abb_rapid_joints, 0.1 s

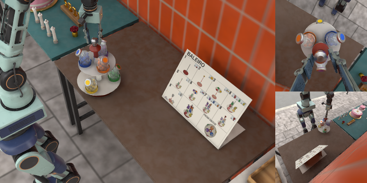R joints -3 19 12 105 -4 57 152, 476 100 330, -1 0 -100, -70 71 1, 44. Torso joints 407. Base. Camera -138 -1107 1463, 39 53 -75, 81 -59 0
MoveAbsJ [-2.8,18.8,11.6,104.6,-4.1,57.3,151.6], vmax, fine, tool0;
g_MoveTo 44.3;
Set_torso [407.2];
Set_base [0.0,0.0,0.0];

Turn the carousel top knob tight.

MoveAbsJ [-1.9,18.9,12.8,104.7,-4.5,57.3,145.0], vmax, fine, tool0;
Set_base [0.2,0.0,0.0];
